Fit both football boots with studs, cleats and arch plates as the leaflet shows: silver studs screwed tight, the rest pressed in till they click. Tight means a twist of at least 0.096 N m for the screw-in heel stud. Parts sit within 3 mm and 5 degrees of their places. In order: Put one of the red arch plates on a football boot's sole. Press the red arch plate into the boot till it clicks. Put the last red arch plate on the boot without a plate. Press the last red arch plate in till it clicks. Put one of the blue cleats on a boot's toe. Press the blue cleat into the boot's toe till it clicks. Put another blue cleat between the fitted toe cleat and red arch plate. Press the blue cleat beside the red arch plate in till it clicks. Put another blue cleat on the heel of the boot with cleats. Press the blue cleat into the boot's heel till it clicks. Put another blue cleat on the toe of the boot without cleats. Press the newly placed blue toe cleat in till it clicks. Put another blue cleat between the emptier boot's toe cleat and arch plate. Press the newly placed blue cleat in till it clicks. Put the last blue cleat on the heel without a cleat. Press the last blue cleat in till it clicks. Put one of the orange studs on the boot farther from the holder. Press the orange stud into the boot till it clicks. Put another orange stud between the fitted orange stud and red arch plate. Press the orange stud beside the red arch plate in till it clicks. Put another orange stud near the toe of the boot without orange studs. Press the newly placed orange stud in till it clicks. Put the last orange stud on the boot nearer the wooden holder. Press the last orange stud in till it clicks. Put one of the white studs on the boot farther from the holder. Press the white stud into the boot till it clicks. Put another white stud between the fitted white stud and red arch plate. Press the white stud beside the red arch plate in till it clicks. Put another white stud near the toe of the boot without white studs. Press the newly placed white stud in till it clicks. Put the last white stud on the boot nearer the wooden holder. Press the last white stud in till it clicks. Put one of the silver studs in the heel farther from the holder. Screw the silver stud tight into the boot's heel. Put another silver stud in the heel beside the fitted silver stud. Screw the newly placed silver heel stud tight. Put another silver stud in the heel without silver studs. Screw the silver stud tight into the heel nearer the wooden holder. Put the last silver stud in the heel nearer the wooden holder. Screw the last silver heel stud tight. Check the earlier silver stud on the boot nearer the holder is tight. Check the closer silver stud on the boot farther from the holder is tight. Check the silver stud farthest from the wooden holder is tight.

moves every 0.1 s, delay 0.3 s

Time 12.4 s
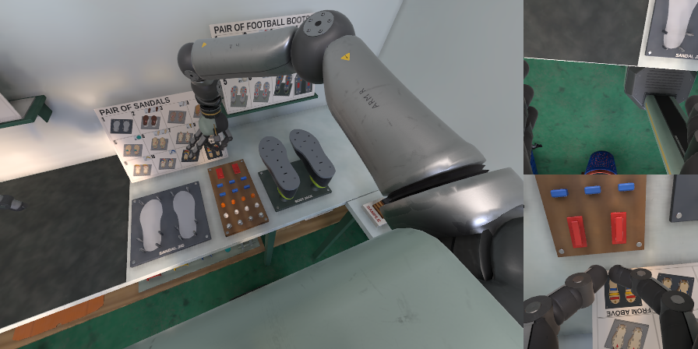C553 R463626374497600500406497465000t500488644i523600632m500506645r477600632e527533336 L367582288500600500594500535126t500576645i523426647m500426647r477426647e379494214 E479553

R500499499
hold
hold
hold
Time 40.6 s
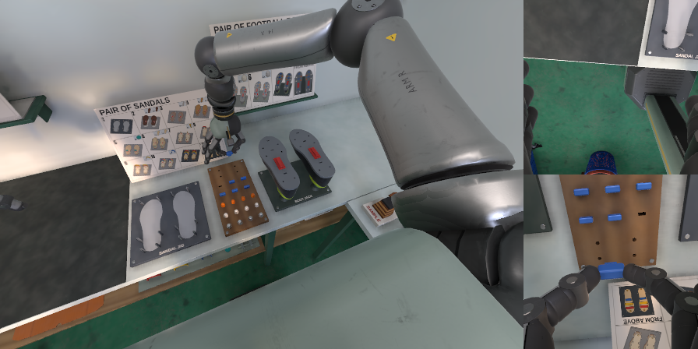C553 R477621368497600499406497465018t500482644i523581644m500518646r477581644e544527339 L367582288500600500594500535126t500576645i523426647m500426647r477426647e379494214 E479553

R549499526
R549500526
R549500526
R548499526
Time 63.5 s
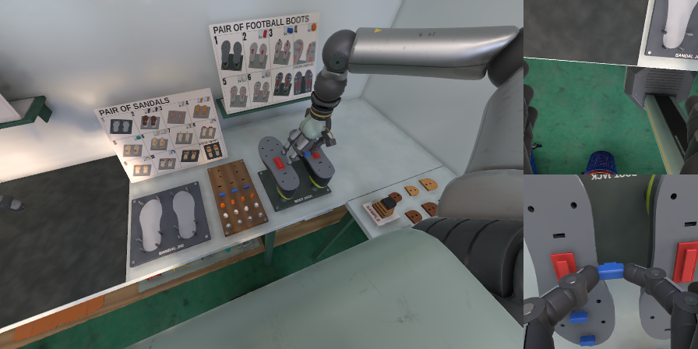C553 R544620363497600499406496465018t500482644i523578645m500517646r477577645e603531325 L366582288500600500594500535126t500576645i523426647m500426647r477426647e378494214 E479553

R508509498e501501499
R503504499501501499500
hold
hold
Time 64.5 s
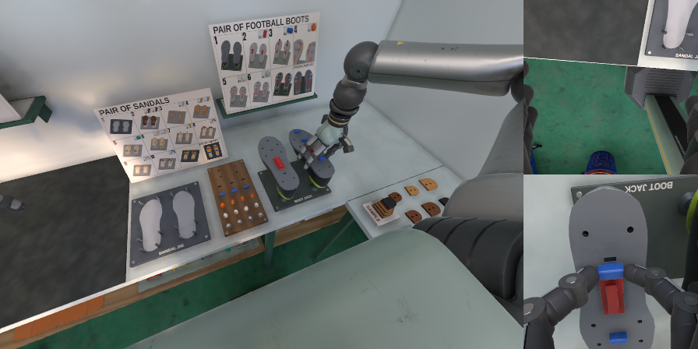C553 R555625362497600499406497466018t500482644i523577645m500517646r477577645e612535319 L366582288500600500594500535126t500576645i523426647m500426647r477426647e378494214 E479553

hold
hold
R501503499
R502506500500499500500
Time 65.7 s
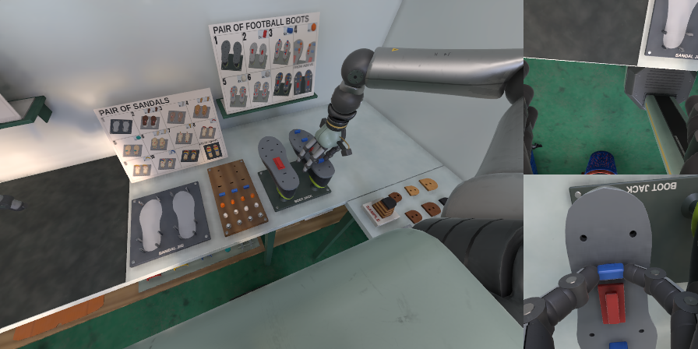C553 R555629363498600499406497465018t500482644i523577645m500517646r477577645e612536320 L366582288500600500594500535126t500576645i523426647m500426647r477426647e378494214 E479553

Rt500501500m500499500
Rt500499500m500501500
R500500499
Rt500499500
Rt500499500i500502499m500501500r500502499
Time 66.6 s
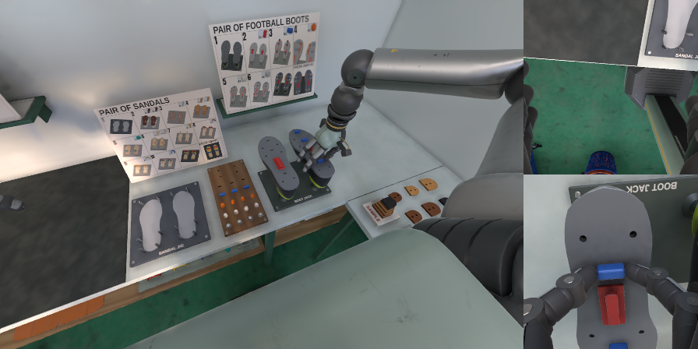C553 R555629363498600499406497465023t500479645i523578645m500520646r477578644e612536320 L366582288500600500594500535126t500576645i523426647m500426647r477426647e378494214 E479553

R500496499i500514492r500516490
R500490498i500512492r500515490
R495488496i500507495r500511491
R487491493i500504497r500508494
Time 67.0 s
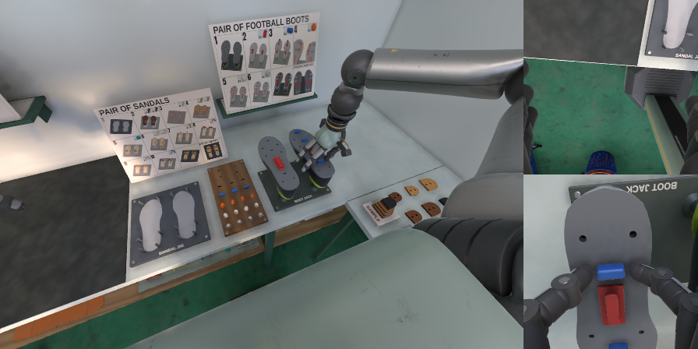C553 R555630363498600499406497465031t500475645i523585642m500523646r477584642e612536320 L366582288500600500594500535126t500576645i523426647m500426647r477426647e378494214 E479553

R484494493i500504496
R488498495i500504497
R494502496i500504497
R498507498i500507493
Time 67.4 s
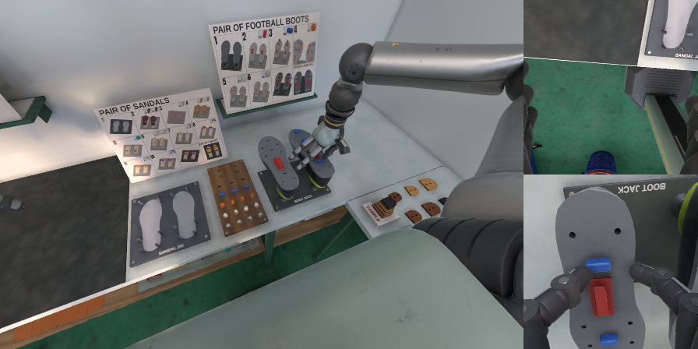C553 R551626361498600499406497465031t500475645i523596635m500523646r477601630e611535320 L366582288500600500594500535126t500576645i523426647m500426647r477426647e378494214 E479553

R500510499i500504496
R501513499i500503497
R501514499t500499501
R500514499
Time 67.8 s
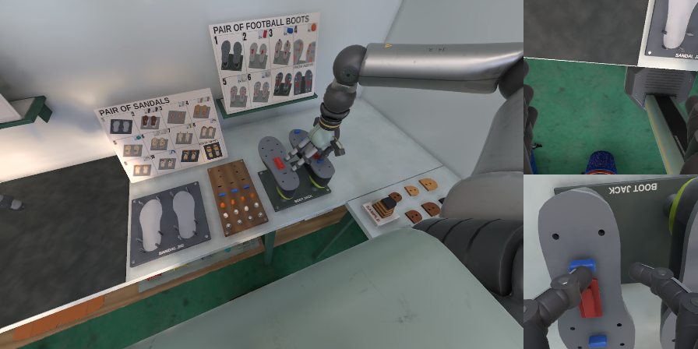C553 R549626360498600499406498465031t500475644i523599632m500523646r477602630e609535322 L366582288500600500594500535126t500576645i523426647m500426647r477426647e378494214 E479553

hold
Rt500498503
R501513499498500503500
hold
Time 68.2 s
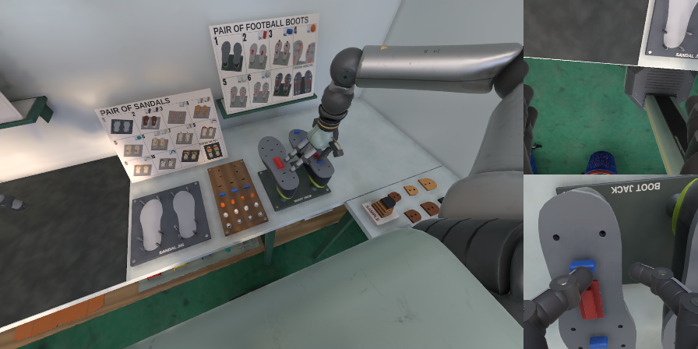C553 R549627362500600501406500465031t500475643i523602629m500523646r477602630e608535324 L366582288500600500593500535126t500576645i523426647m500426647r477426647e378495216 E479553

Rt500498503
R501508499
R501500499t500498504
R494491498e501494498
R482483496
R468481492t500500499
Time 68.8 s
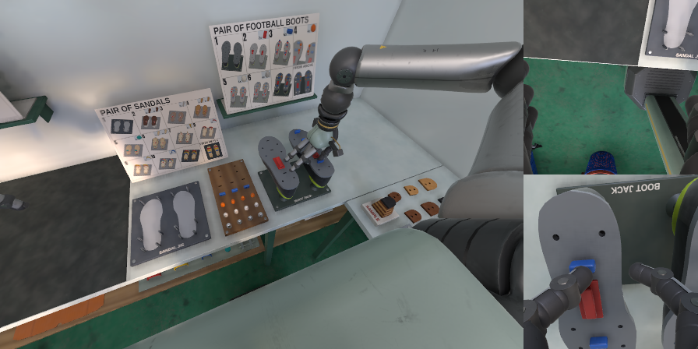C553 R549627361500600500406500466031t500475644i523602629m500523646r477602630e608535324 L366582288500600500594500535126t500576645i523426647m500426647r477426647e378495216 E479553

R455488490t500501498
R448495490
R447499491e458489520
R447499492
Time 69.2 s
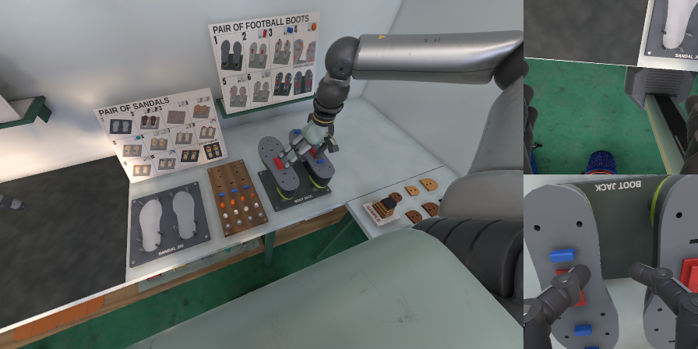C553 R541621359498600499406497465033t500473647i523602629m500523646r477602630e604531324 L366582288500600500594500535126t500576645i523426647m500426647r477426647e378494214 E479553

R448499491
R448499490
R449499491r500500499
R449500491e452498508
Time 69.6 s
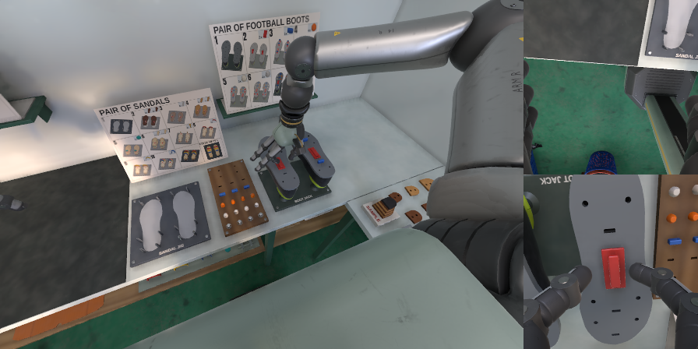C553 R521620356498600499406498465032t500474645i523602629m500523646r477602630e586527334 L366582288500600500594500535126t500576645i523426647m500426647r477426647e378494214 E479553

R448501490r500501499e450498505
R449503491r500504496
R450509491r500504496
R456520492
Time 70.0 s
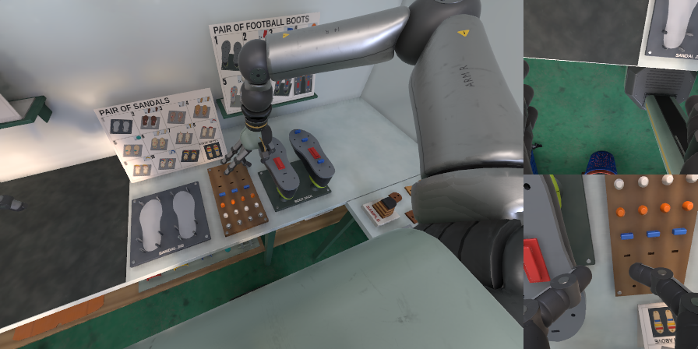C553 R498620353498600499406498466032t500474645i523602629m500523646r477601630e565526339 L367582288500600500594500535126t500576645i523426647m500426647r477426647e378494214 E479553

R463530493r500504497
R474539495
R484547497r500503497e476528500
R493547499r500501499e484526500
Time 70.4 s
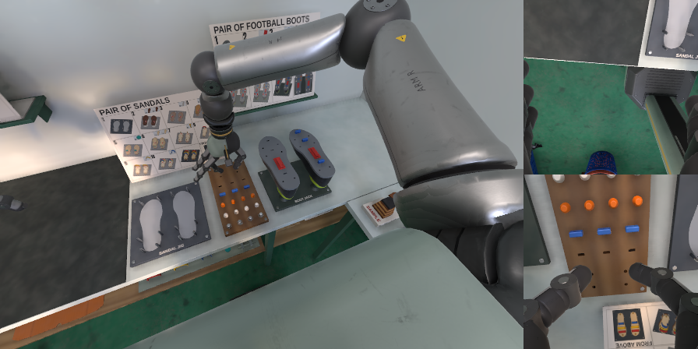C553 R472625349498600499406498466032t500474645i523602629m500523646r477600632e543529340 L367582288500600500594500535126t500576645i523426647m500426647r477426647e379494214 E479553

R499542499
R501532499
R502522500500500501500
R501513500
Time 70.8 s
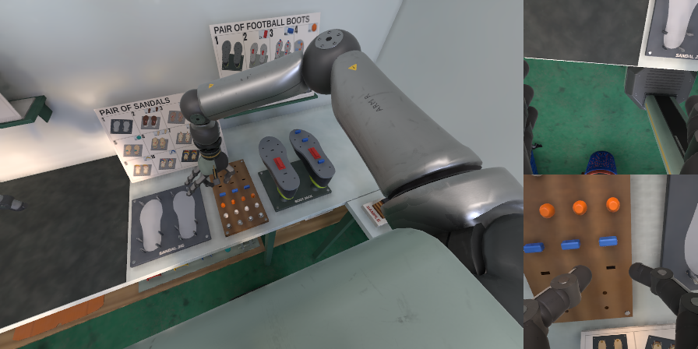C553 R464645347498600499406498465032t500474645i523602629m500523646r477603629e532541339 L367582288500600500594500535126t500576645i523426647m500426647r477426647e379494214 E479553

R502505499
R502501499
hold
hold
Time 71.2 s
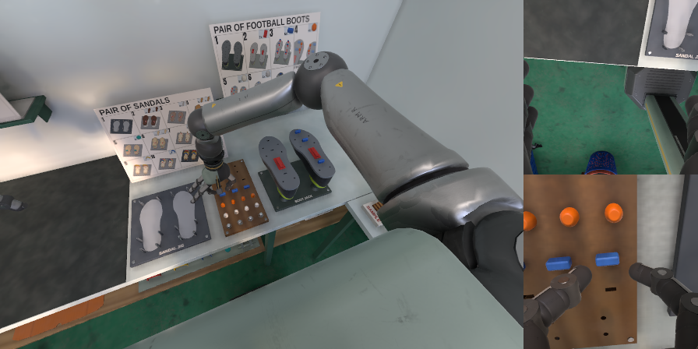C553 R464655347498600499406497465032t500474645i523602629m500523646r477603629e530548340 L367582288500600500594500535126t500576645i523426647m500426647r477426647e379494214 E479553

hold
hold
R502498500
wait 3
R502506499
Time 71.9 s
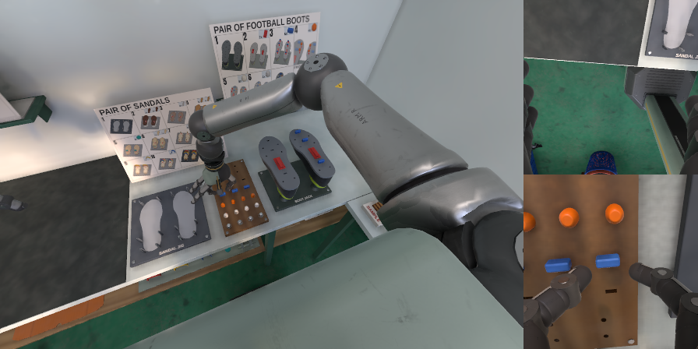C553 R464656348497600499406497465032t500474645i523602629m500523646r477603629e531548340 L367582288500600500594500535126t500576645i523426647m500426647r477426647e379494214 E479553

R502512500
R502512500
R501509499
R501505499
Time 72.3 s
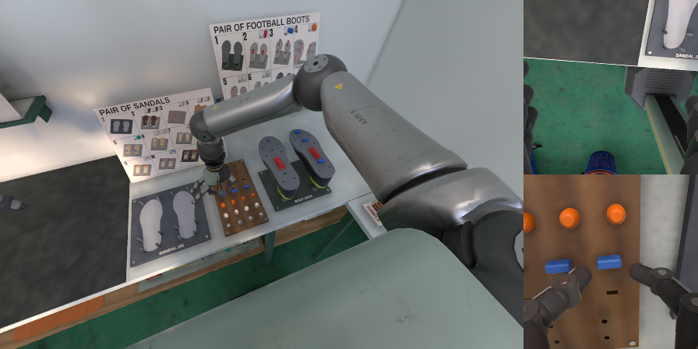C553 R464658348497600499406497465032t500474645i523602629m500523646r477603629e530549340 L367582288500600500594500535126t500576645i523426647m500426647r477426647e379494214 E479553

hold
hold
Rt500504500m500497500
Rt500506500m500495500
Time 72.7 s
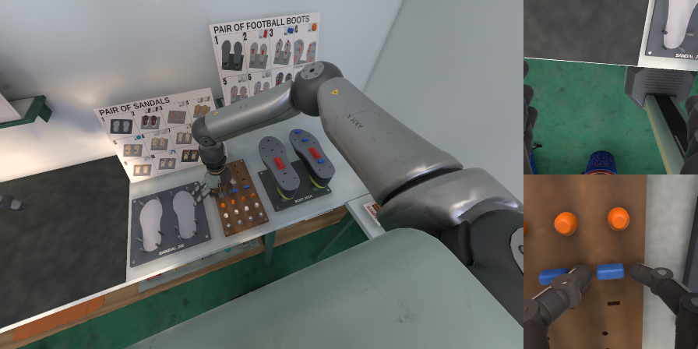C553 R464661348497600499406497465032t500474645i523602629m500523646r477603629e530552340 L367582288500600500594500535126t500576645i523426647m500426647r477426647e379494214 E479553

hold
Rt500506500m500495500
Rt500503499m500496499r500499501
Rt500510496i500497503m500485494r500496504
Rt500516493i500494505m500476489r500494505
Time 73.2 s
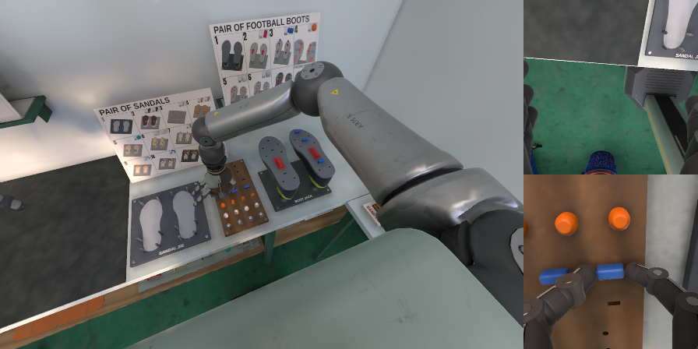C553 R464661348498600499406497465023t500479645i523602629m500519647r477603629e530552340 L367582288500600500594500535126t500576645i523426647m500426647r477426647e378494214 E479553

Rt500517493i500494505m500475489r500494505
R501494499i500494505m500476490r500494505
R501486499i500494505r500494505
R501474500i500493505r500494505
R501461500t500515494i500493505m500477490r500494504e504476500
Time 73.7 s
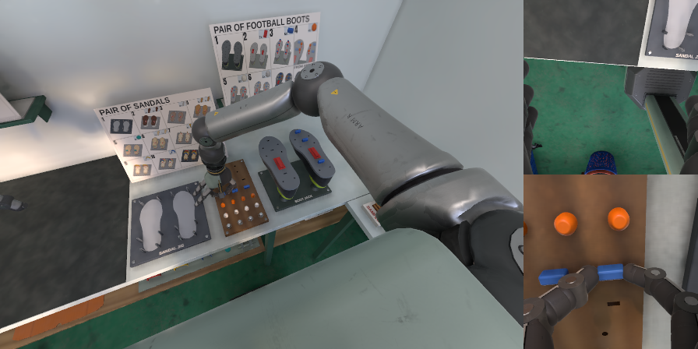C553 R464661348497600499406497465018t500481644i523598633m500517646r477598633e530552340 L367582288500600500594500535126t500576645i523426647m500426647r477426647e379494214 E479553

R503453500i500494504r500496503e506469499
R505449502i500494504m500478490r500497502
R509450507r500497502
R516452514r500499501
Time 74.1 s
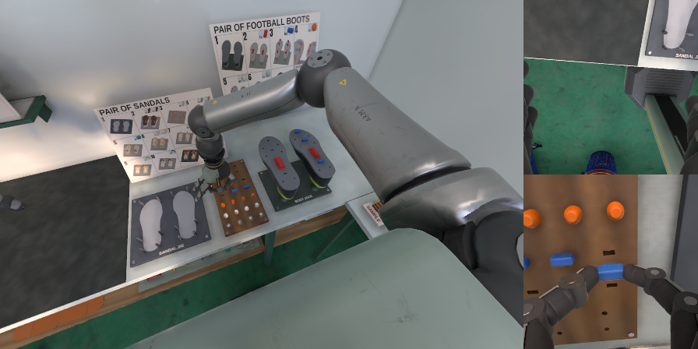C553 R464651348497600499406497465018t500481644i523591639m500517646r477591638e532545340 L367582288500600500594500535126t500576645i523426647m500426647r477426647e379494213 E479553

R524461521
R531471529i500500499m500478491
R535482533e523488500
R537491535i500499500e521492500
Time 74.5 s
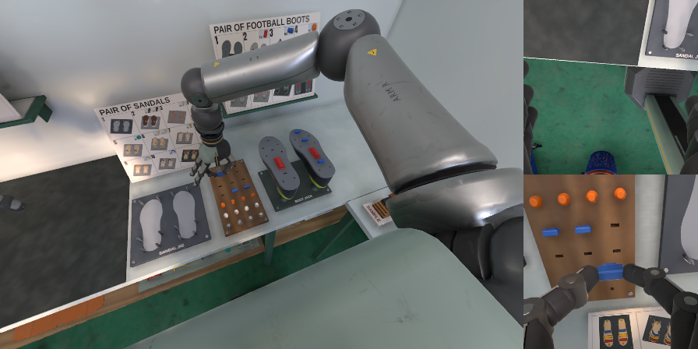C553 R468629351497600499406497465018t500481644i523585642m500517646r477588641e539532340 L367582288500600500594500535126t500576645i523426647m500426647r477426647e379494214 E479553

R538497536t500514495i500496502
R538499536i500494503
R539500536
R539500536
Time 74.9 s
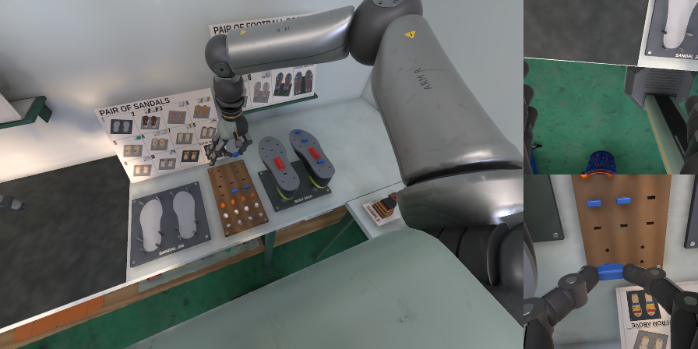C553 R480621363497600499406497465018t500481644i523584642m500517646r477588641e550526339 L367582288500600500594500535126t500576645i523426647m500426647r477426647e378494214 E479553

R536502533501500500500
R530506527
R522509519i500499500m500479491
R513511511
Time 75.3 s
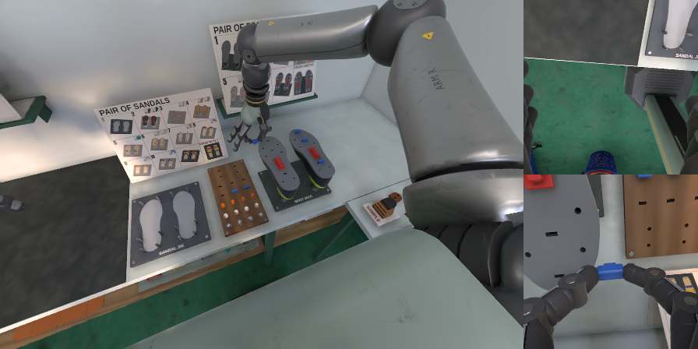C553 R496621379497600498406497465018t500481644i523579645m500517646r477588641e558527340 L367582288500600500594500535126t500576645i523426647m500426647r477426647e378495213 E479553

R506509505
R502504501
hold
hold
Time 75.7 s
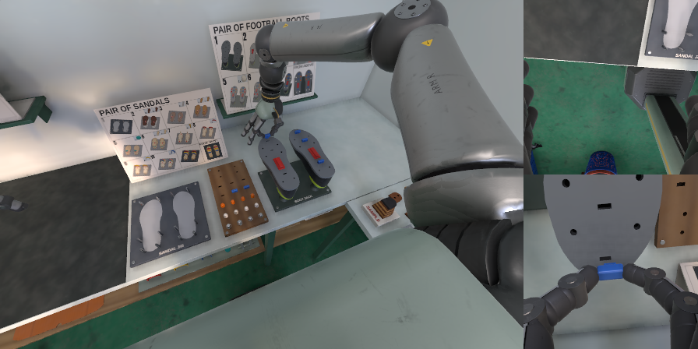C553 R508624390497600499406497465018t500481644i523578645m500517646r477588641e560530340 L367582287500600500594500535126t500576645i523426647m500426647r477426647e378494213 E479553

hold
hold
R501503499e495499500
R501506499
R501506499
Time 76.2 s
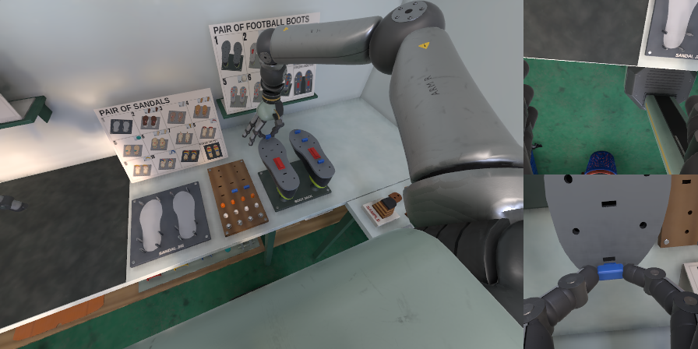C553 R508626391497600499406497465018t500481644i523578645m500517646r477588641e560531341 L367582287500600500594500535126t500576645i523426647m500426647r477426647e378494213 E479553

R502505499
R502504499
R501503499
R501502499
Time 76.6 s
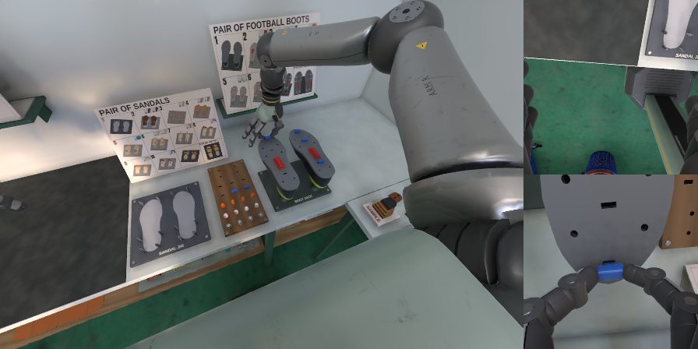C553 R508628391497600499406497465018t500481644i523578645m500517646r477588641e560531341 L367582287500600500594500535126t500576645i523426647m500426647r477426647e378494213 E479553

hold
hold
Rt500510496m500484494
Rt500503499m500494498
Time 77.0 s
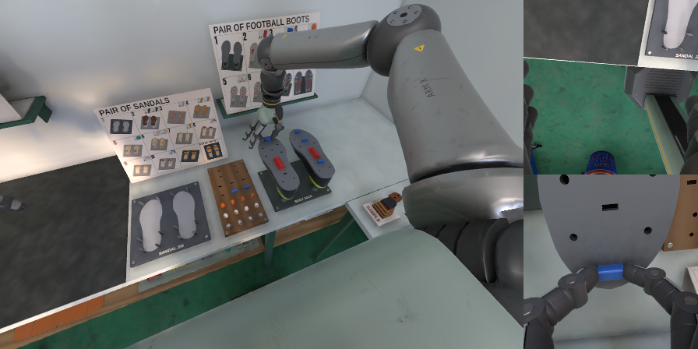C553 R509630391497600499406497465018t500481644i523578645m500517646r477588641e560532341 L367582287500600500594500535126t500576645i523426647m500426647r477426647e378494213 E479553

Rt500499500m500501500r500501500
hold
Rt500499500
Rm500501500
Rt500497500m500502500r500499501
Rt500496500m500504500r500500501
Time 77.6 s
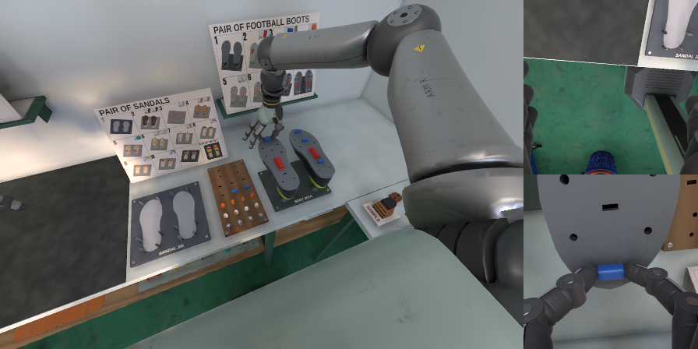C553 R509630391497600499406497465022t500479645i523578645m500519646r477588641e560532341 L367582288500600500594500535126t500576645i523426647m500426647r477426647e378494213 E479553

Rm500503500r500499501
Ri500511494r500506496
R501498499i500517491m500501500r500510493
R500493499t500499500m500501500r500508494
R498488498i500512492
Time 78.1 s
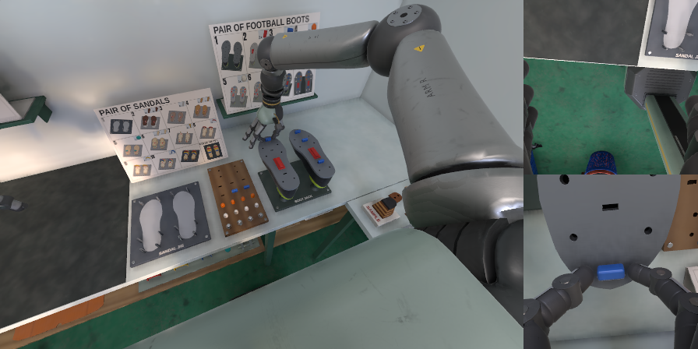C553 R509630391497600499406497465029t500476645i523578645m500522646r477587641e560532341 L367582287500600500594500535126t500576645i523426647m500426647r477426647e378494213 E479553

R492489495i500509492r500504497
R486493493i500508494r500505496
R487497494
R491500496r500504497
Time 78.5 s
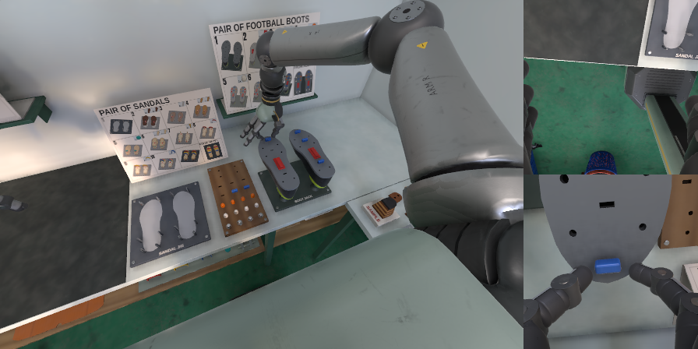C553 R508626391497600499406497465031t500475645i523595635m500523646r477594637e560531340 L367582287500600500594500535126t500576645i523426647m500426647r477426647e378494213 E479553

R497505498i500501499r500504497
R501509499r500504496
R502511499r500504497
R501514499r500504496
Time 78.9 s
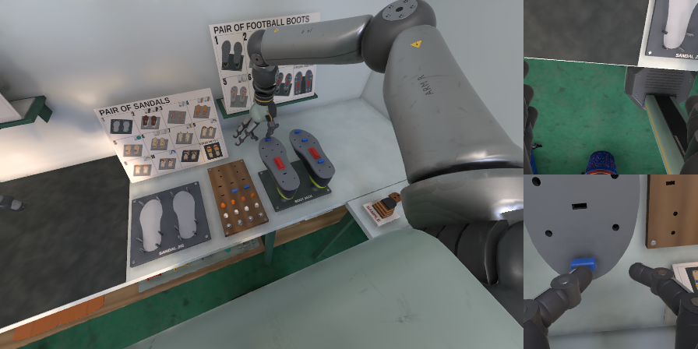C553 R503626389497600499406497465031t500475645i523602630m500523646r477598634e557530341 L367582288500600500594500535126t500576645i523426647m500426647r477426647e378494214 E479553

R501514499t500498501r500504496
Rt500497502r500502498
Rt500496503
hold
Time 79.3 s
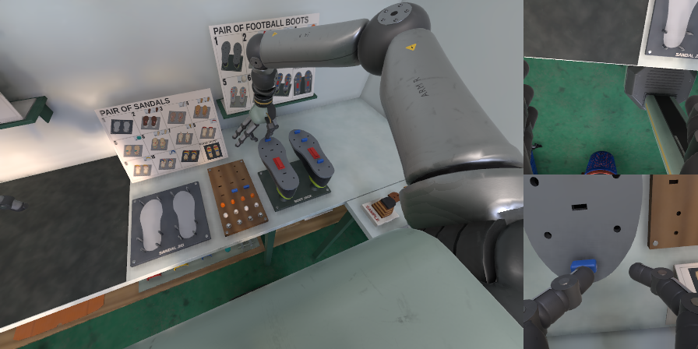C553 R502627390498600500406498466029t500477643i523602629m500523646r477602630e555532342 L366582288500600500594500535126t500576645i523426647m500426647r477426647e378495215 E479553

R500511498t500496504
R501504499t500495504
R500495497
R495487489t500496503
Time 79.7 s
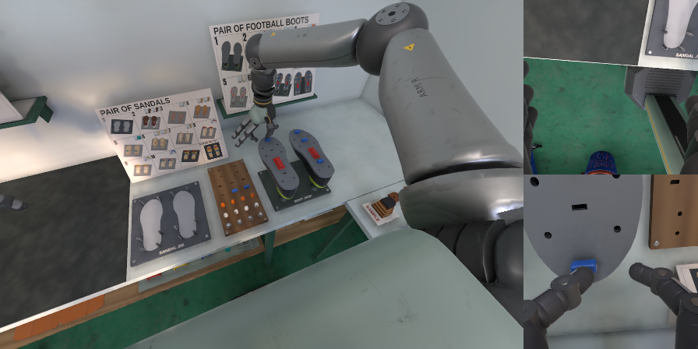C553 R502627390499600500406499466030t500476643i523602629m500523646r477603629e555532342 L366582288500600500594500535126t500576645i523426647m500426647r477426647e378495215 E479553

R488481479t500499501
R480483468t500502499
R474491461t500503498e493492498
R471497458
